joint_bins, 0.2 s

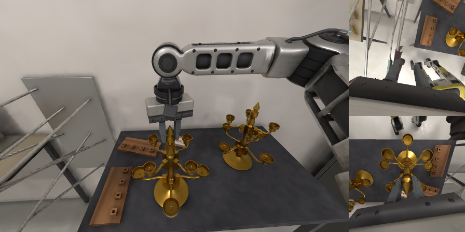R joints 112 38 -99 109 107 -89 -106, 402 -126 298, 1 0 -100, 8 100 0, 27. L joints 116 78 -83 126 108 -103 31, 335 297 370, 19 -7 -98, -34 -94 0, 38. Torso joints 464. Base. Head -21 33. Camera 123 -32 558, 78 -30 -54, -36 -93 0

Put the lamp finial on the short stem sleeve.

127 128 127 129 127 129 129 1 128 128 128 128 128 128 128 88 128 128 128 128 128 128
